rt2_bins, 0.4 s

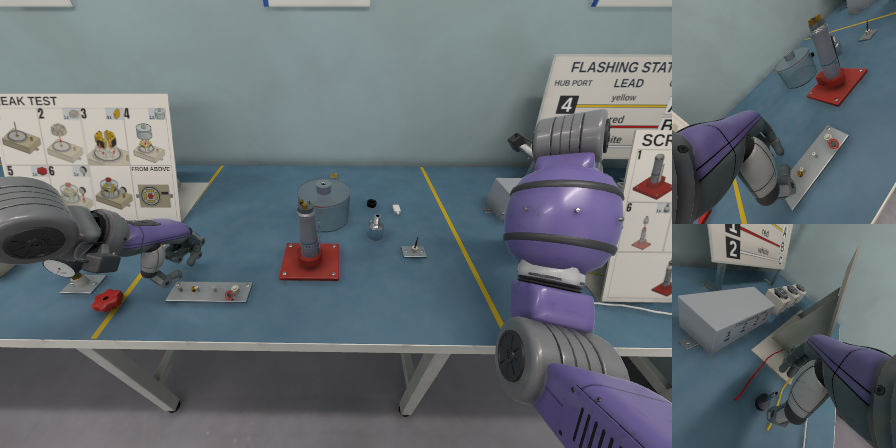R 575 -414 86, 0 0 -100, 17 -99 0, 54, tips 15 13 124, 24 81 125, 6 81 125, -10 40 66. L 500 270 56, 0 0 -100, -94 35 0, 7, tips 17 -31 107, 18 -63 108, 6 -43 74, -10 -40 66. Base. Head 0 40. Camera 202 0 418, 77 0 -64, 0 -100 0

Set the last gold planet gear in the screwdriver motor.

0 128 128 128 128 128 128 111 128 128 128 128 128 128 128 128 128 128 128 128 127 129 116 128 128 128 236 128 128 128 128 128 128 128 128 128 128 128 128 128 128 128 128 128
